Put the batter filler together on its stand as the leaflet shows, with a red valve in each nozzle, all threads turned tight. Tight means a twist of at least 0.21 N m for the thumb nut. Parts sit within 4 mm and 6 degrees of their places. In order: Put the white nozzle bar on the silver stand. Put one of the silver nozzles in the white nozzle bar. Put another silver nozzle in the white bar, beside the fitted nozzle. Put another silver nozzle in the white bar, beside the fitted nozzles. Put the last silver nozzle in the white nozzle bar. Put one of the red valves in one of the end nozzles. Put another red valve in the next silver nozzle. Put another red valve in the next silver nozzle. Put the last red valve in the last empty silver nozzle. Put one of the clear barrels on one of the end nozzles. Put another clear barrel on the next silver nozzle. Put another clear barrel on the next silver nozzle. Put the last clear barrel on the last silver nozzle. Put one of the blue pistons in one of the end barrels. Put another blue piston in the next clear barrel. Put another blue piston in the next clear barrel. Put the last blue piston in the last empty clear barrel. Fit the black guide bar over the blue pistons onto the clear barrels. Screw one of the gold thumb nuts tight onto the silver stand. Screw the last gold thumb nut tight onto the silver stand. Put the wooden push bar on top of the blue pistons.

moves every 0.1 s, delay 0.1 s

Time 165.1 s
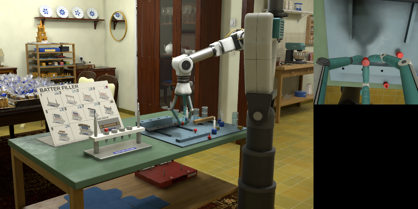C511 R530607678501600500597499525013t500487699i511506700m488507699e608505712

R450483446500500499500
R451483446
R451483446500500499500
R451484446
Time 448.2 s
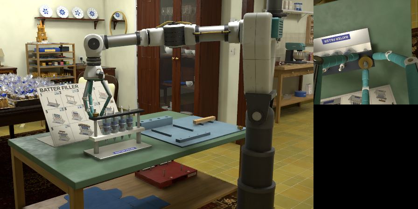C511 R434581611500600500400500500033t500476699i520512699m481511699e519500640

Rt500504500i496498500m501500500
Ri496498500m500501500
Rt500505498i492495497m509495497
Rt500521492i473484488m530482487
Rt500529488i463478481m540477480
Ri463479481
R501498499500503500500t500529488i462479480m538477480
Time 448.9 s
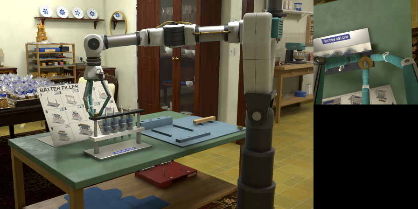C511 R434581611500600500400500500022t500482698i515508699m485510699e519500640

R501498499500522500500i461478479m539476479
R501498499500543500500t500530488i460478479m540475478
R501498499500560500500i459478478
R501498499500567500500t500531487i458477477m541474477
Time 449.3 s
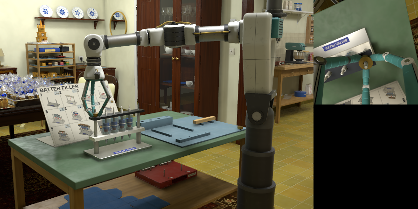C511 R434581611500600500404500526022t500483698i515509699m485510699e519500640

R501498499500570500500t500532487i457477476m542474476
R501498499500571500500t500533486i456476475m543473475e498496495
R501498499500572500500i455476474m544473474
R501498499500572500500t500534485i455475473m545472473
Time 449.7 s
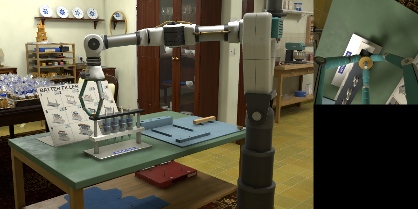C511 R434581611500600500448500585022t500483698i515509699m485510699e519499640

R502498499500572500500t500535485i454475473m546472473
R502498498500572500500t500536484i453474472m547471472
R502498498500572500500i452474471m547471471
R502498498500572500500t500537483i451473470m548470470
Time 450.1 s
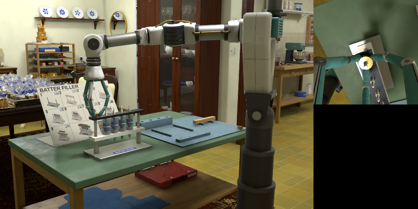C511 R434581611500600500523500597022t500483698i515509699m485510699e519498640

R502498498500572500500t500538483i450473469m549470469
R502498498500572500500m549469469
R502498498500572500500
R502498498500572500500
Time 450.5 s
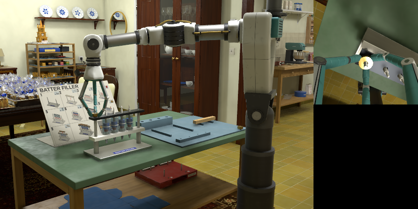C511 R434582611500600500585500553022t500483698i515509699m485509699e519498639

R502498498500572500500
R502498498500572500500
R502498498500572500500
R502498498500572500500
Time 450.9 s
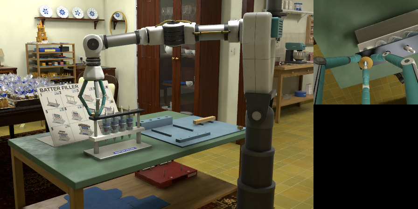C511 R434582611501600500597500478022t500483698i515509699m485509699e519498639

R501498498500572500500
R501498498500568500500
R501498498500550500500
R502498498500529500500i448475469
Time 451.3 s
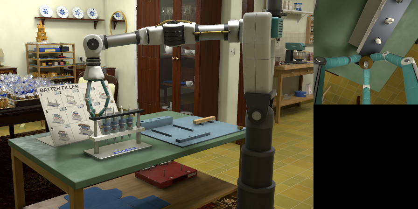C511 R434582611500600500556499417022t500483698i516507699m486511699e519498639

Ri446477468m545466469
Ri445480468
Rm543464469
hold
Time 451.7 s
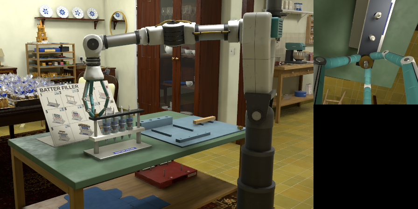C511 R434582611500600499541499409022t500483698i517506699m488512699e519498639

R502498498500502500500i444480468m543463469
R502498498500513500500
R502498498500523500500
R502498498500523500500i444481468m543463469
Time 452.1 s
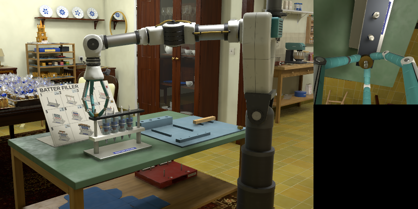C511 R434582611500600499535499406022t500482698i517506699m487511699e519498639

hold
Ri443482468m542462470
hold
Ri443483468m542461469
